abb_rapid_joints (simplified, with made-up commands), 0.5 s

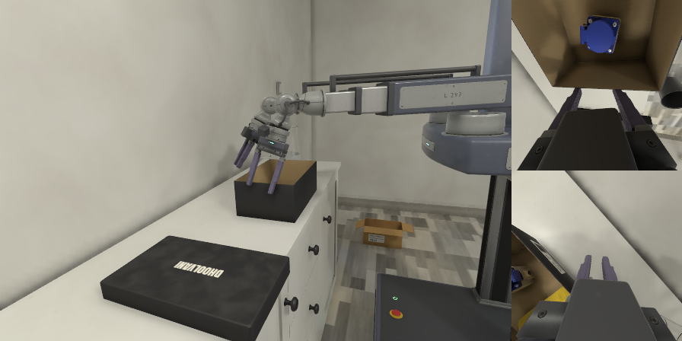R joints -30 152 147 -1 -58 -15, 778 230 128, 46 27 -85, 67 -73 13, 20. L joints 22 62 62 -6 -69 -113, 614 412 112, 28 24 -93, -96 7 -27, 60. Torso joints 624. Camera 303 1128 357, 40 -88 -25, -92 -40 -6
T_ROB_R: MoveAbsJ [-30.0,151.8,147.3,-0.8,-57.7,-14.6], v10, fine, tool0;
T_ROB_R: g_MoveTo 20.2;
T_ROB_L: MoveAbsJ [22.4,61.8,61.8,-6.1,-69.2,-113.0], v10, fine, tool0;
T_ROB_L: g_MoveTo 59.8;
Set_torso [623.5];

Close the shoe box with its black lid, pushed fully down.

T_ROB_L: MoveAbsJ [23.5,64.2,64.1,-5.6,-69.2,-114.3], v30, fine, tool0;
